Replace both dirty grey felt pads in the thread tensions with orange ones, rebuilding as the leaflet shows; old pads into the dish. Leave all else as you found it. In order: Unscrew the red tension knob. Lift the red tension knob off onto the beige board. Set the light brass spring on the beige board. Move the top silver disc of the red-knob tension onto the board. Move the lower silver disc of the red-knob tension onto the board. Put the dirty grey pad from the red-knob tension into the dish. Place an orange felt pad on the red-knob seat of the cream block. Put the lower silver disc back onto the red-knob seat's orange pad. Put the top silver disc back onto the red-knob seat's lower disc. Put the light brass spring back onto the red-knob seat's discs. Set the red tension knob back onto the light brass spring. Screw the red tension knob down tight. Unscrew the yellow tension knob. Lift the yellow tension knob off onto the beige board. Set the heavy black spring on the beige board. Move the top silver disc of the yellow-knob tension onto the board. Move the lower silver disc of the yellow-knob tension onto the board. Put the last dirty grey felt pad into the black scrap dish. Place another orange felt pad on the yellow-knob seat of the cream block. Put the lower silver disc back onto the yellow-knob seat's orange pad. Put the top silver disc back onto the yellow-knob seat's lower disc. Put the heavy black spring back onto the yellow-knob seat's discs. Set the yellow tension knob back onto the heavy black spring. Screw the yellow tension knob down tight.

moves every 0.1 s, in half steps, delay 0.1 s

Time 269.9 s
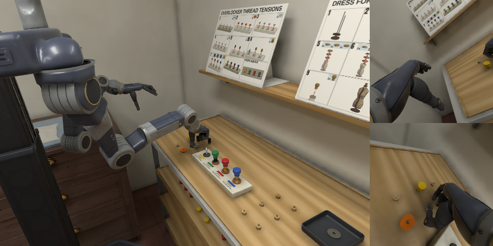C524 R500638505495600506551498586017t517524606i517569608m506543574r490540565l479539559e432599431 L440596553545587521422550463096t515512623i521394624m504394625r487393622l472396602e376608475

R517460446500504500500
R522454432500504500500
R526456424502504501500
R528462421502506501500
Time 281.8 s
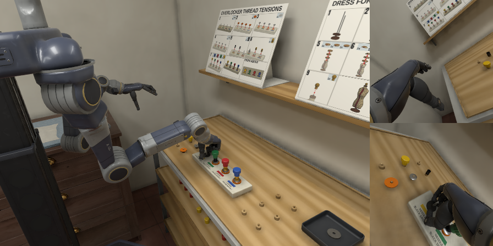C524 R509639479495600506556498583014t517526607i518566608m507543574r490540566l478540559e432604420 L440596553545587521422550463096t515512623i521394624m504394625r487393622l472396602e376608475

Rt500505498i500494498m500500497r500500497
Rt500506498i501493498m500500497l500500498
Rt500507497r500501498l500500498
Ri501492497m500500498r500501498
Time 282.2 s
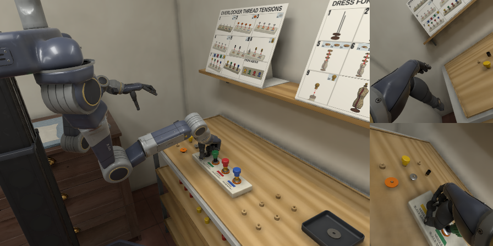C524 R509639479495600506555498583014t517526607i517566608m507543570r490540563l479540557e432604420 L440596553545587521422550463096t515512623i521394624m504394625r487393622l472396602e376608475

hold
Rt500509496i501491496m500501498r500501498l500501498
hold
Rt501510496i502490496m500500498
R498500499500498500500
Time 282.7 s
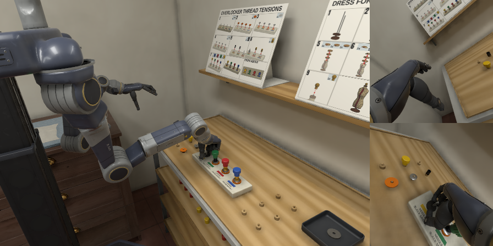C524 R509639479495600506556498583014t517526607i517566608m507544568r490541560l479541554e432604420 L440596553545587521422550463096t515512623i521394624m504394625r487393622l472396602e376608475

Rt501511495i502488495r500500499l500500499
hold
Rt500513495m500501499r499501498
Rt501513494i503487494m500501498
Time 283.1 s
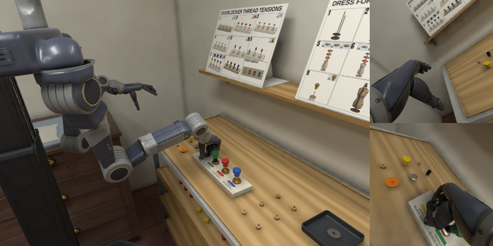C524 R509639479494600506555498584014t518526607i517566608m507544566r490542559l478541553e432604420 L440596553545587521422550463096t515512623i521394624m504394625r487393622l472396602e376608475

hold
Rt501514493i503486493r500500499l500501499
R498494499
R498484499t501515493i501484492m500500499r500501499l500501499
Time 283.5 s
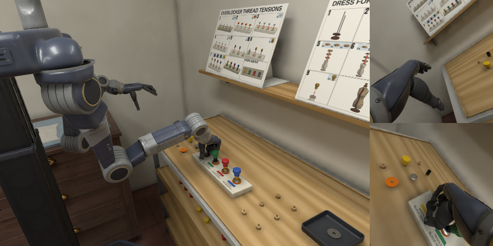C524 R509639479494600506555498584014t517526607i519566608m507545565r490542558l478541553e432604420 L440596553545587521422550463096t515512623i521394624m504394625r487393622l472396602e376608475

R498470499
R498460499
R498452499
R501444496
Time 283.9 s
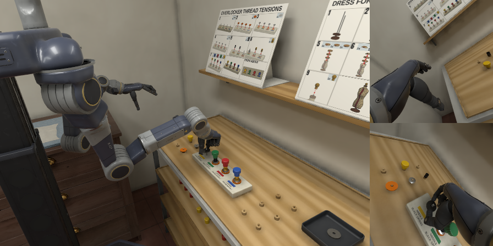C524 R509630479495600506555498584014t518526607i517566608m507545564r490543557l478542552e433603423 L440596553545587521422550463096t515512623i521394624m504394625r487393622l472396602e376608475

R514446481500508500500
R527456463500516500500
R541470440500522500500e514492512
R551482425500526500500e516494509
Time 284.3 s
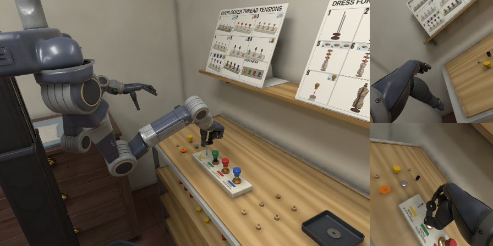C524 R515621471496600507563497577014t518526607i517566608m507545564r490543557l478542552e436601426 L440596553545587521422550463096t515512623i521394624m504394625r487393622l472396602e376608475

R555488421500526500500e522494505
R556492419500526500500
R558494421500526500500
R558496421500528500500
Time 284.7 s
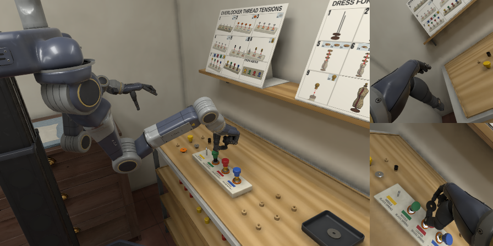C524 R528619454497600508578498563014t518526607i517566608m507545564r490543557l478542552e442600426 L440596553545587521422550463096t515512623i521394624m504394625r487393622l472396602e376608475

R556496419498528499500
R556496419498526499500e536486507
R555496421500526500500e540484508
R555498421500528500500e543484502
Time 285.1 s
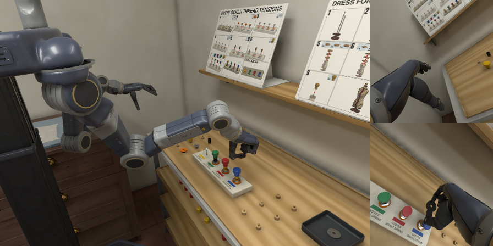C524 R541618436498600508589498545014t518526607i517566608m507545564r490543557l478542552e450597428 L440596553545587521422550463096t515512623i521394624m504394625r487393622l472396602e376608475

R558500421498526499500e544484498
R558502421500526497500e545482497
R555508421500528497500e543482493
R554514422500528500500e544482488
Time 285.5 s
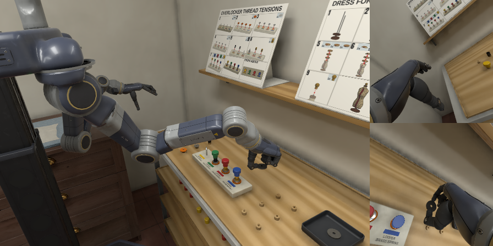C524 R555619418500600509597497526014t518526607i517566608m507545564r490543557l478542552e460593427 L440596553545587521422550463096t515512623i521394624m504394625r487393622l472396602e376608475

R554518422500526500500e547482485
R555520421498526499500e545480481
R554518422498528499500e545478478
R555518424498528499500e546476474
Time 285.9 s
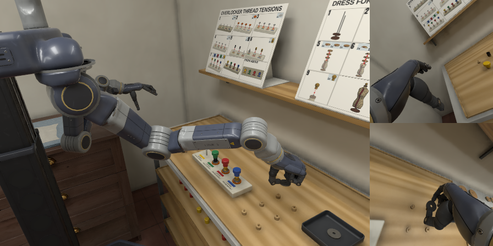C524 R566623403501600508600498508014t518526607i517566608m507545564r490543557l478542552e469590424 L440596553545587521422550463096t515512623i521394624m504394625r487393622l472396602e376608475

R555520424498526499500e547476470
R554522425500526497500e548474465
R554524425500528497500
R551524428498528499500
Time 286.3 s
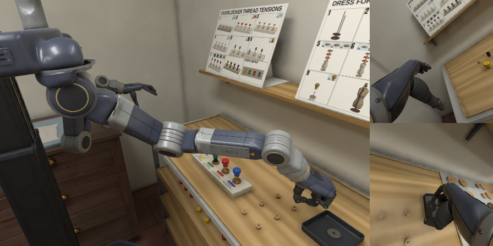C524 R580629384503600508599498485014t518526607i517566608m507545564r490543557l478542552e482582414 L440596553545587521422550463096t515512623i521394624m504394625r487393622l472396602e376608475

R540520445498526499500
R527516463498526499500
R513510482498518499500
R504504493498508499500t500516492i503484492m500500499r500500499l500500499
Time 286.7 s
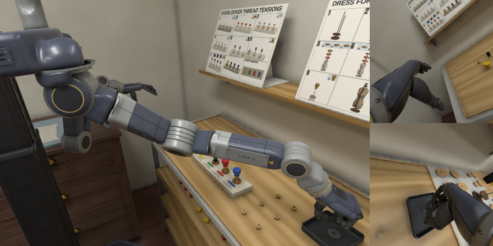C524 R587633374504600507595498467014t518526607i517566608m507545564r490543557l478542552e488578408 L440596553545587521422550463096t515512623i521394624m504394625r487393622l472396602e376608475

hold
R497500500
R497500500
hold
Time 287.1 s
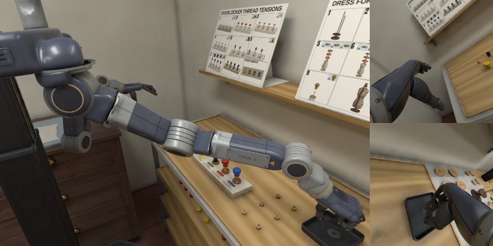C524 R587634374505600506594498466014t518526607i517566608m507545563r490543556l478542551e488578407 L440596553545587521422550463096t515512623i521394624m504394625r487393622l472396602e376608475

hold
hold
hold
R497498503
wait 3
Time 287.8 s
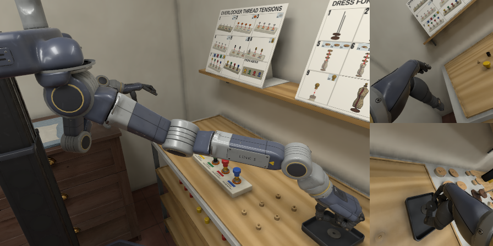C524 R587634375505600506594498467014t518526607i517566608m507545563r490543556l478542551e487578408 L440596553545587521422550463096t515512623i521394624m504394625r487393622l472396602e376608475

R500512497
R501526496501500498500
R500532497
R498532499
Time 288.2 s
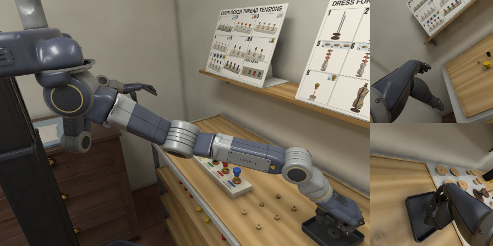C524 R588638374505600507594497467014t518526607i517566608m507545563r490543556l478542551e488578406 L440596553545587521422550463096t515512623i521394624m504394625r487393622l472396602e376608475

R497522500
R496510499
R497502500
hold
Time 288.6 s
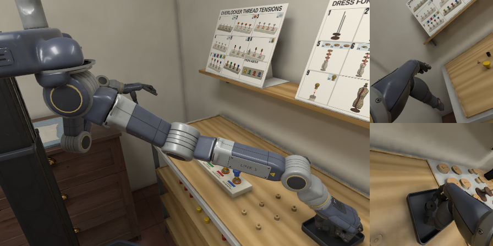C524 R587642374505600507594497466014t518526607i517566608m507545563r490543556l478542551e487579404 L440596553545587521422550463096t515512623i521394624m504394625r487393622l472396602e376608475

hold
Rt499512494i502487494
Rt500504498i501495498
Rt500499500i500501500
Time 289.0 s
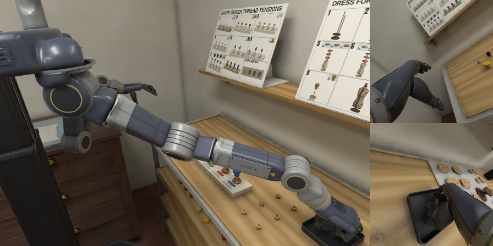C524 R587642374505600507594497466014t517526607i517566608m507545563r490543556l478542551e487579404 L440596553545587521422550463096t515512623i521394624m504394625r487393622l472396602e376608475

Rt500497500i500502500
Rt500496501i500504500
Rt499493500i499508500m500499503r500499502l500500501
Rt499496499i499506499m500500506r500498504l501498505
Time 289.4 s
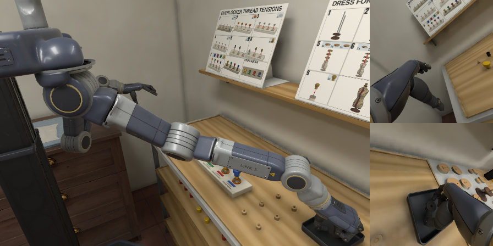C524 R588642374505600507594497466019t518523607i517569608m507545563r490543556l478542551e487579404 L440596553545587521422550463096t515512623i521394624m504394625r487393622l472396602e376608475

R498496499t499498499m500500506r500499503l501499503
R498494499m500500506r500499506l501498505
R497492500m500499505l500500503
R497488500m500499504r500499505
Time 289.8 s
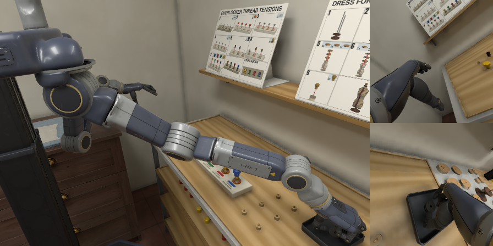C524 R588641374505600507594497466024t516520607i516574607m507544571r490541563l478540557e488579404 L440596553545587521422550463096t515512623i521394624m504394625r487393622l472396602e376608475

R497484500m500500503r500500502l500500502
R497476500r500500502
R493472505500498500500
R480470523500494500500
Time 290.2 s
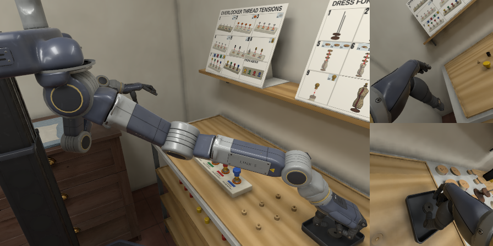C524 R587638374505600507594497467024t516520607i516574607m507544574r490540565l478540559e487579405 L440596553545587521422550463096t515512623i521394624m504394625r487393622l472396602e376608475

R463470542500488500500l501499501e472516547
R449468559500484500500
R440468570500482500500
R437470573500480500500
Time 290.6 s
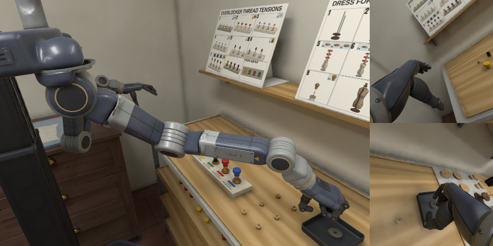C524 R577630387505600507597497478024t516520606i516574607m507544574r490540566l479539560e478585418 L440596553545587521422550463096t515512623i521394624m504394625r487393622l472396602e376608475

R437472573500480503500
R437474573500480503500
R436476574502482501500e444522531
R436476574502482501500e445520527
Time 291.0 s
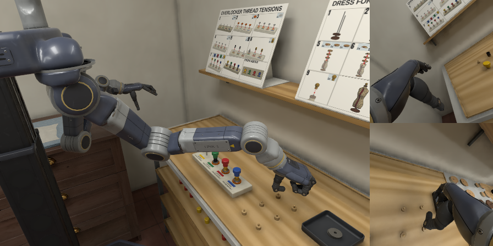C524 R565625401504600507599497490024t516520607i516574607m507544574r490540566l479539560e468590423 L440596553545587521422550463096t515512623i521394624m504394625r487393622l472396602e376608475

R438476576502480501500e447520518
R439476574500480500500e449518514
R437478573502480501500
R436486574500480503500
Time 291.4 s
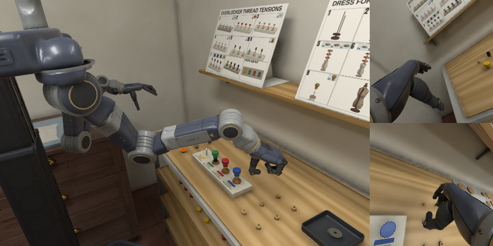C524 R550619419503600508600496507024t516520607i516574607m507544574r490540566l479539560e452596428 L440596553545587521422550463096t515512623i521394624m504394625r487393622l472396602e376608475

R436494577500480503500
R436498577502482501500
R435498576502482501500
R436500574500480500500e453514491
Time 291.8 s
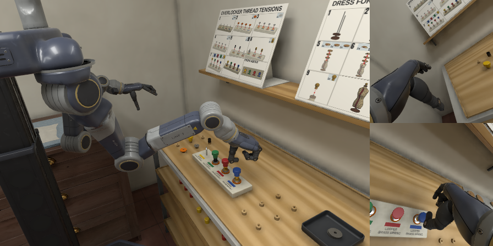C524 R537618435502600508598497520024t516520606i516574607m507544574r490540566l479539560e443600427 L440596553545587521422550463096t515512623i521394624m504394625r487393622l472396602e376608475

R436502574500480500500
R436502574502482501500
R436500574502482501500
R436502574500480500500
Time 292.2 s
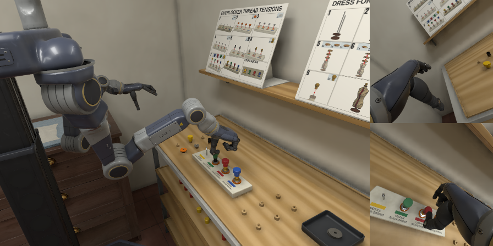C524 R523619451501600508594497534024t516520606i516574607m507544574r490540566l479539560e432603423 L440596553545587521422550463096t515512623i521394624m504394625r487393622l472396602e376608476

R436504574499480502500
R438508576500480503500
R439514574502482501500e478502492
R439522571500482500500e478502489
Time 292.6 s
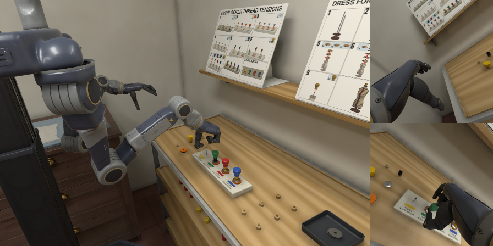C524 R507621471499600508587497549024t516520606i516574607m507544574r490540566l479539560e426605418 L440596553545587521422550463096t515512623i521394624m504394625r487393622l472396602e376608476

R440530570500480500500e482502487
R441536568502480501500
R441538568502482501500
R443542567500482500500
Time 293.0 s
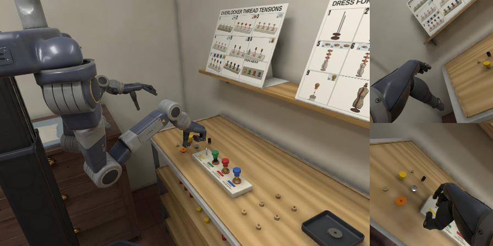C524 R494628487497600507579498561024t516520606i516574607m507544574r490540566l479539560e422605416 L440596553545587521422550463096t515512623i521394624m504394625r487393622l472396602e376608475

R446540562501480498500
R460532547503480500500
R471524531502482501500
R484514515500490500500
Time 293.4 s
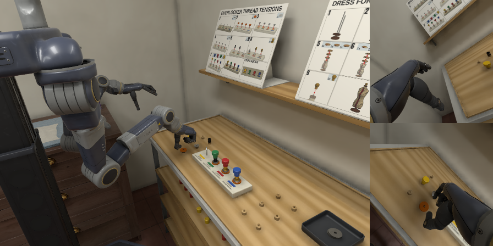C524 R485636497496600507570497571024t516520607i516574607m507544574r490540566l479539560e422605416 L440596553545587521422550463096t515512623i521394624m504394625r487393622l472396602e376608475

R493506505500496500500
R497502500
hold
hold
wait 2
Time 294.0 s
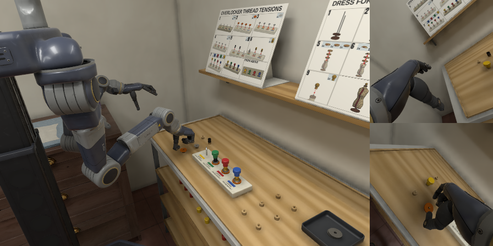C524 R484637499496600507568498573024t516520606i516574607m507544574r490540566l479539560e422605416 L440596553545587521422550463096t515512623i521394624m504394625r487393622l472396602e376608475

R501500496
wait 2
R500500497
R500508497
R500516494
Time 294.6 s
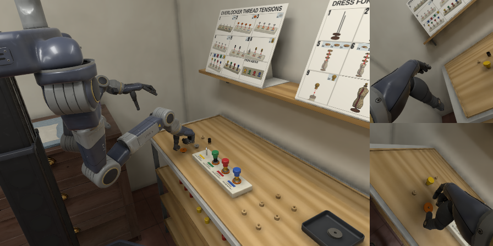C524 R484637498496600507568498573024t516520606i516574607m507544574r490540566l479539560e422605416 L440596553545587521422550463096t515512623i521394624m504394625r487393622l472396602e376608475

R500518494501498498500
R500518497
R498512499
R498506499
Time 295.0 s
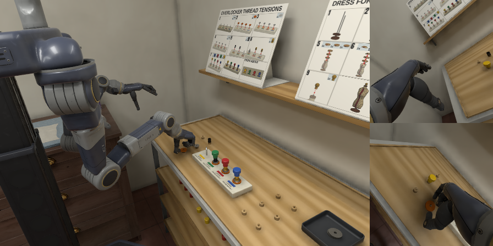C524 R484642498496600507567497574024t516520606i516574607m507544574r490540566l479539560e422606414 L440596553545587521422550463096t515512623i521394624m504394625r487393622l472396602e376608475

R498502499
hold
hold
R500498500t501505500i501495500
hold
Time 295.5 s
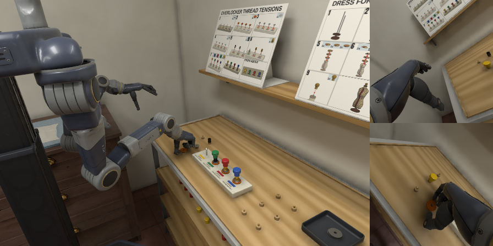C524 R484643498496600507567497574024t516520606i516574607m507544574r490540566l479539560e422606414 L440596553545587521422550463096t515512623i521394624m504394625r487393622l472396602e376608475

hold
Rt500503500i500495501
R498498499
Ri500495500
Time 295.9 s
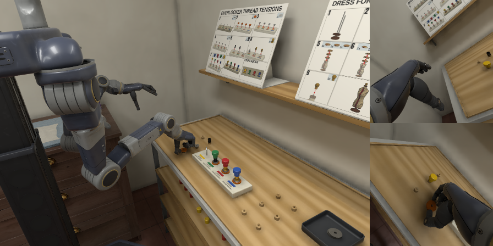C524 R484642498496600507567497574015t517525607i517567608m507544574r490540566l479539560e422606414 L440596553545587521422550463096t515512623i521394624m504394625r487393622l472396602e376608475

Rt500498499i500499499
R498500499t500502499i501496498m500500499r500500499l500500499
Rm500500497r500500498l500501498
Rt500504499i501496499r500500497
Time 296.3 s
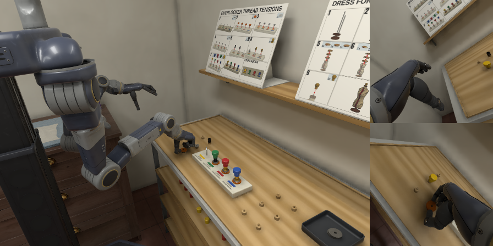C524 R484642498496600507567497574015t517525606i518565607m507544574r490540566l479539559e422606414 L440596553545587521422550463096t515512623i521394624m504394625r487393622l472396602e376608475

Rt500504498i501495498m500500497r500500497l500501498
Rt500505498i501494498m500500497r500500497l500500498
Ri501493497m500500497l500500498
Rt500506498i501492497r500501498l501500498
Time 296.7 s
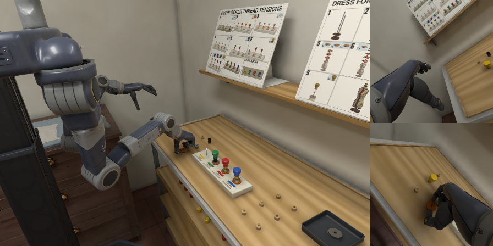C524 R484642498496600507567497574014t517526607i518566608m507544570r490540562l478540556e422606414 L440596553545587521422550463096t515512623i521394624m504394625r487393622l472396602e376608475

hold
Rt500507497i501491497m500500498r500501498l500501498
hold
Rt500508496i501490496m500500498r500501498
hold
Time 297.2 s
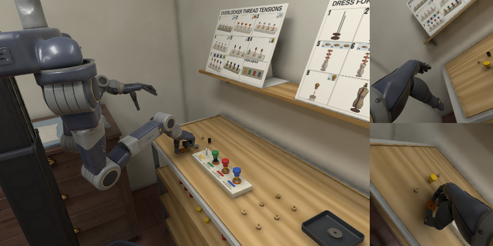C524 R484642498496600507567497574014t517526607i517566608m507544567r490542559l478541554e422606414 L440596553545587521422550463096t515512623i521394624m504394625r487393622l472396602e376608475

R500500497500498500500t500510496i502489495m500501498r500501498l500500499
hold
Rt500511495i502487494m500501498l500501498
hold
hold
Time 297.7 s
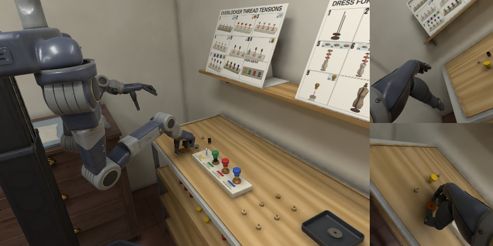C524 R484642498496600507567497575015t517526607i517566608m507545564r490542557l478541552e422606414 L440596553545587521422550463096t515512623i521394624m504394625r487393622l472396602e376608475

R498496499t500512495m500500499r500501499
R498490499
R498478499
R503468497e495496515
